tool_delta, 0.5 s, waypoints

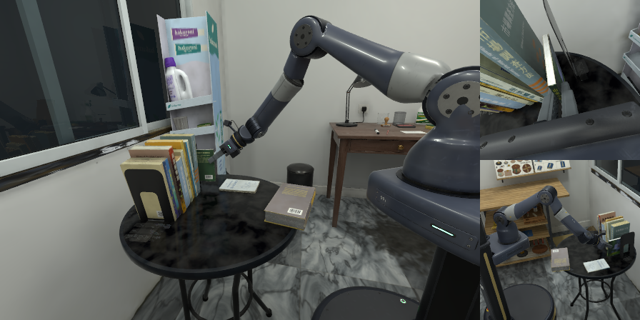R -124 268 839, -81 58 7, 16 10 98, 8. Base. Camera 390, -1 31 95, 100 4 0

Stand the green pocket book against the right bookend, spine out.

R512506544500500500492 B500500500
